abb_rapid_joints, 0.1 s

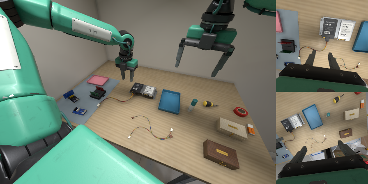R joints 122 13 -91 89 -58 97 -102, 500 38 334, 0 0 -100, 0 -100 0, 110. L joints -30 132 25 113 -60 68 -136, 512 352 164, -1 1 -100, 13 -99 -1, 44. Torso joints 602. Camera 126 45 516, 62 38 -69, 52 -85 0
T_ROB_R: MoveAbsJ [122.4,12.7,-90.7,89.2,-58.4,96.6,-101.8], vmax, fine, tool0;
T_ROB_R: g_MoveTo 110.0;
T_ROB_L: MoveAbsJ [-29.8,132.3,25.0,112.8,-59.5,67.6,-136.1], vmax, fine, tool0;
T_ROB_L: g_MoveTo 43.7;
Set_torso [601.8];

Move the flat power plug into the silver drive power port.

T_ROB_R: MoveAbsJ [122.4,12.6,-90.8,89.2,-58.4,96.5,-101.7], vmax, fine, tool0;
T_ROB_L: MoveAbsJ [-38.2,134.2,28.2,110.8,-62.1,63.0,-132.2], vmax, fine, tool0;
Set_torso [602.7];
